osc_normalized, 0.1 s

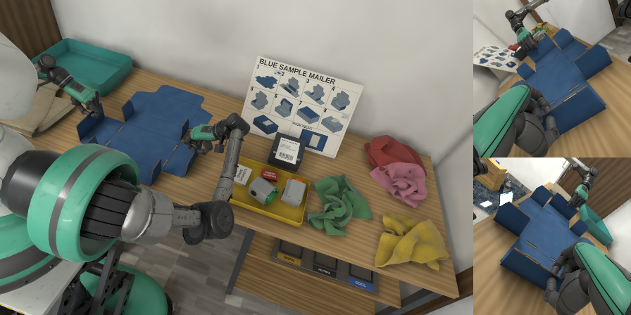R 507 -216 54, 1 15 -99, 4 99 15, 0, tips 18 37 106, 19 54 107, 6 43 71, -10 40 66, -22 39 59. L 514 204 53, 1 -16 -99, -1 99 -16, 0, tips 18 -44 102, 18 -58 107, 6 -45 64, -10 -40 60, -21 -39 54. Base. Camera -169 -460 854, 66 9 -75, 28 -95 14

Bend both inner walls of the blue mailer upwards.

[0.000, 0.039, 0.036, 0.043, 0.000, 0.000, 1.00, 0.007, 0.041, -0.028, 0.010, -0.038, -0.026, 0.000, -0.001, -0.012, 0.000, -0.002, -0.007, 0.000, 0.000, 0.000, 0.000, -0.044, 0.041, -0.056, 0.002, 0.001, 1.00, 0.000, 0.000, 0.000, 0.000, 0.007, -0.004, 0.000, 0.000, 0.000, 0.000, 0.000, 0.000, 0.000, 0.000, -0.006, 0.000, 0.000, 0.000]
